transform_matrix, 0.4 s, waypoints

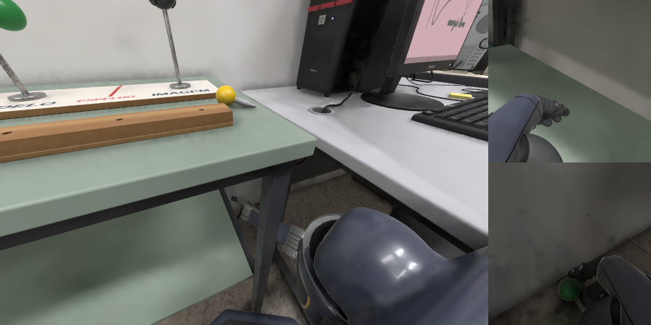R 596 -442 70, 44 18 -88, 32 -95 -3, 96, tips 15 -12 123, 24 104 125, 6 106 126, -10 40 66, -22 39 59. L 424 379 511, 42 -67 -61, -85 -52 -1, 96, tips 15 12 123, 21 -106 124, 4 -106 125, -13 -107 122, -28 -104 102. Base. Head -39 35. Camera 100 -55 886, 63 -51 -58, -63 -78 0
right matrix: 0.840 0.316 0.440 0.596 0.263 -0.948 0.179 -0.442 0.474 -0.035 -0.880 0.070; gripper: 0.096; thumb: 0.015 -0.012 0.123; index: 0.024 0.104 0.125; middle: 0.006 0.106 0.126; ring: -0.010 0.040 0.066; little: -0.022 0.039 0.059
left matrix: 0.311 -0.852 0.421 0.424 -0.529 -0.523 -0.669 0.379 0.790 -0.015 -0.613 0.511; gripper: 0.096; thumb: 0.015 0.012 0.123; index: 0.021 -0.106 0.124; middle: 0.004 -0.106 0.125; ring: -0.013 -0.107 0.122; little: -0.028 -0.104 0.102
base: 0.000 0.000 0.000
head: -0.680 0.619

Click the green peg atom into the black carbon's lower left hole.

right matrix: 0.873 0.336 0.354 0.601 0.293 -0.941 0.172 -0.460 0.390 -0.046 -0.920 0.072; index: 0.024 0.106 0.125; little: -0.021 0.040 0.059
left matrix: 0.311 -0.852 0.421 0.424 -0.529 -0.523 -0.669 0.379 0.790 -0.014 -0.613 0.511
